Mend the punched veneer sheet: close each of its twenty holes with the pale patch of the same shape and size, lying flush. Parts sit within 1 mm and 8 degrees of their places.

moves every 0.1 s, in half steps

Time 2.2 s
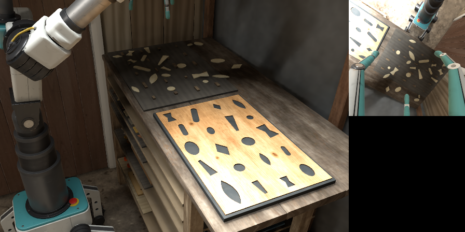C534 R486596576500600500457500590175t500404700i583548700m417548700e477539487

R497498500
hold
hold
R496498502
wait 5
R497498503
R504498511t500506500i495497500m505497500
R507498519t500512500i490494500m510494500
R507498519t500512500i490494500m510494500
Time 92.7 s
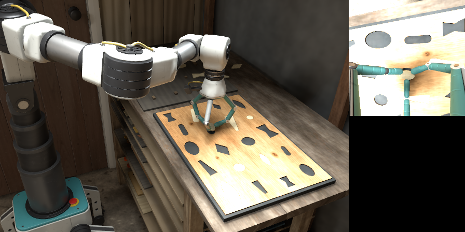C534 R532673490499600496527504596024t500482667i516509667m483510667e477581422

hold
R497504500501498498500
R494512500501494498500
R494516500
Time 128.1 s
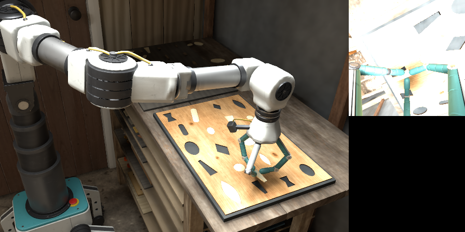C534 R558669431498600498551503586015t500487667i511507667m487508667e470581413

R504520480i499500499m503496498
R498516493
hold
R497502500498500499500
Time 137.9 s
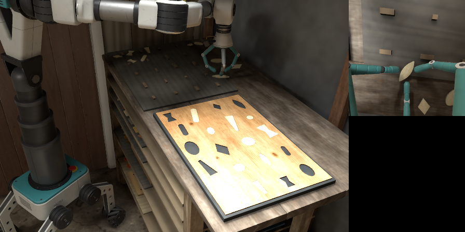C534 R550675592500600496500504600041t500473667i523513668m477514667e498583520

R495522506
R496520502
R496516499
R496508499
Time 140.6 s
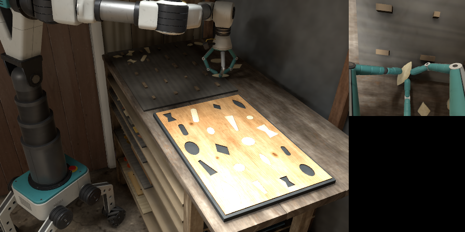C534 R550676592500600496500504600023t500480667i514509666m485510666e498584521

R509444444501530498500m502496499e494482458
R517452404501550498500i500498499m501496499e485482429
R523468372502564501500e480486416
R525480361502570501500
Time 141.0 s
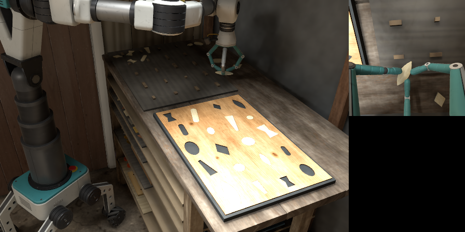C534 R553668579500600497524503597023t500480667i514508666m485510666e495581510

R528490360499570502500
R528494360499572502500i500499500
R527496359497572500500
R524500362498570499500m500495499
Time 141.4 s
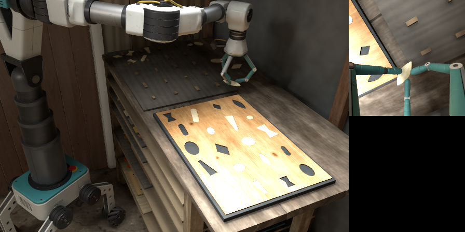C534 R558668555497600497562504578023t500480667i514508666m485510666e490581496

R522504376498556499500
R518508397500540500500
R513514430500524500500
R505520457
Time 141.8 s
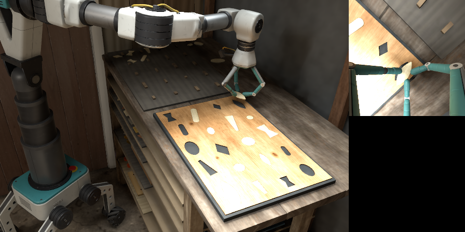C534 R562669536497600498581504558024t500480667i514508666m485509666e486581488

R500520482498504499500
R497516495
Ri501498500
hold
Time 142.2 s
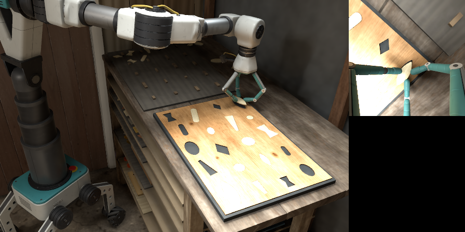C534 R562673534497600498582504556024t500480667i514508666m485509666e486581488

hold
hold
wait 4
R497504500500504500500
R499510502500506500500
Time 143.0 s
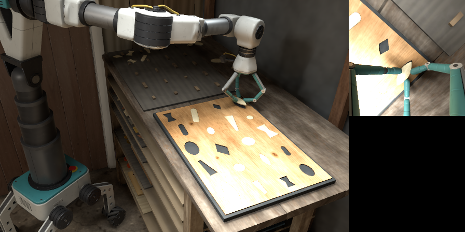C534 R562673534497600498583504556024t500480667i514508666m485509666e486581488

R499516502500506500500
R499514502
R497510500
R496504499
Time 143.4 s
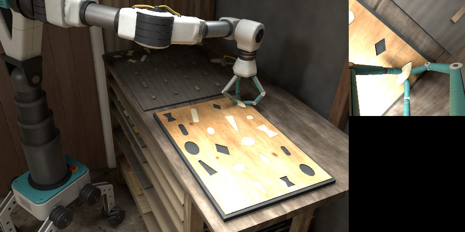C534 R563676534497600498584504554024t500480667i514508666m485509666e487581489

hold
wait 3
Rt500504498i501499501m501497500
Rt500501499i500499500m500499500
Rt500499500i501500500m499500500
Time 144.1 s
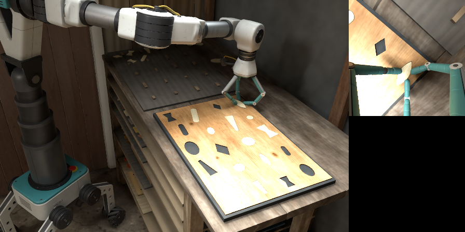C534 R563676534497600498584504554024t500480666i514508666m485509666e487581489

Rt500498500i501501500m499501500
Rt500498500i502501500m498501500
Ri502501500
Rt500498500
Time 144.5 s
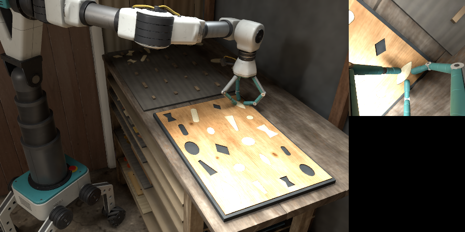C534 R563676534497600498584504554028t500478666i516509666m483510666e487581489

R496496499
R496494499i501501500m499500500
hold
Rt500501500i502501500m499501500
Rt500501501i502501501m499501501
Ri502501501m499501501
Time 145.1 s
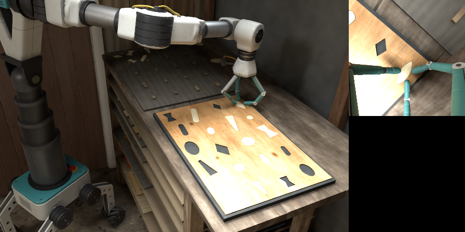C534 R562676534497600498584504554031t500477667i519511667m481511667e487581489

Rm499500501
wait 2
R497486500t500494500i505503500m494503500
R496474505t500492500i507504500m493504500
R495460524500504500500
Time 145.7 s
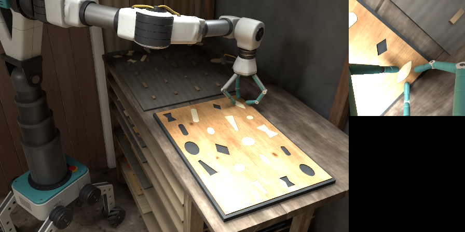C534 R562674534497600498584504554045t500471667i525514667m475514667e486581488

R491458550500508500500
R486462596500514500500
R481470632500520500500
R477480655500524500500e540498588
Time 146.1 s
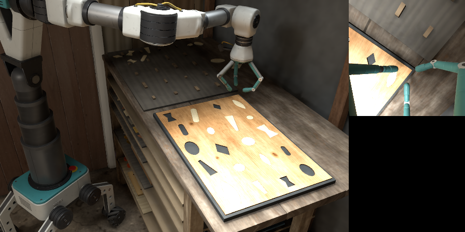C534 R561668551497600498589504546047t500470667i526515667m474515667e489581494

R476488662500524500500e538496596
R475492663500524500500
R476494665501524498500
R476496665501526498500
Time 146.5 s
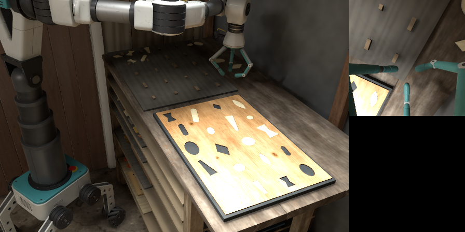C534 R557667579497600498594504533047t500470667i526515667m474515667e496581511

R476498665501526498500
R476498665500524500500
R475498663500524500500
R475502663500524500500e497510651
